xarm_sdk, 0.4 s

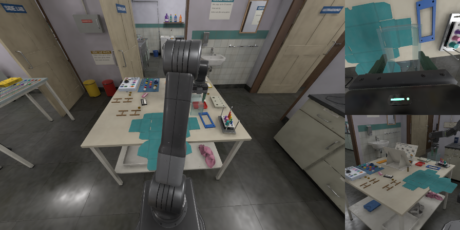R 575 -217 237, 0 1 -100, -7 -100 -1, 82. Base. Head -4 40. Camera -83 -7 674, 76 -5 -65, -7 -100 0
arm.set_servo_cartesian([574.6, -217.1, 236.6, -179.5, -0.1, -4.1])
arm.set_gripper_position(632)
base.move(0.0, 0.0, 0.0)
head.move(-4.0, 40.1)

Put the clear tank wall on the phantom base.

arm.set_servo_cartesian([563.1, -337.9, 236.8, -179.8, -0.2, -6.0])
arm.set_gripper_position(556)
base.move(0.0, 0.2, 0.0)
head.move(-3.9, 40.1)
